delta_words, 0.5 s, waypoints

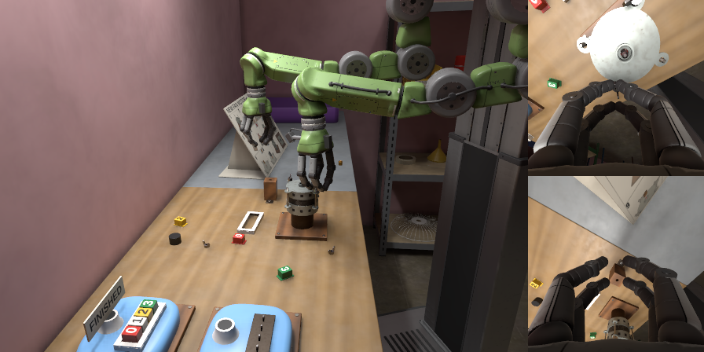R -32 388 1287, 0 100 0, 92 0 38, 20, tips 18 -18 146, 18 18 147, -18 18 146, -18 -18 146. L 125 412 953, 7 99 -8, 70 0 71, 0, tips 19 6 146, 18 -9 146, -18 -7 146, -18 5 147. Base. Camera 563, -1 37 93, 100 4 0

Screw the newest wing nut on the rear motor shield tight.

R right 0 open 1t500500500i500500500m500500500r500500500 L right 0 tipaway 0 open 24t499515500i500487500m500487500r500515500 B500500500
